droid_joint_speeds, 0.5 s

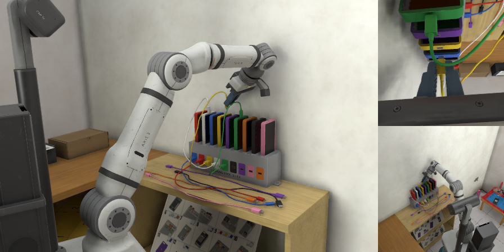R joints -10 27 67 42 89 79, 603 250 271, -15 65 -74, -95 -31 -7, 12. Torso joints 316. Camera -184 -921 532, 45 86 -24, 88 -47 -4

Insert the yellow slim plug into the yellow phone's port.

[-0.09, -0.01, 0.01, -0.08, -0.07, 0.06, 1.00, 0.000]
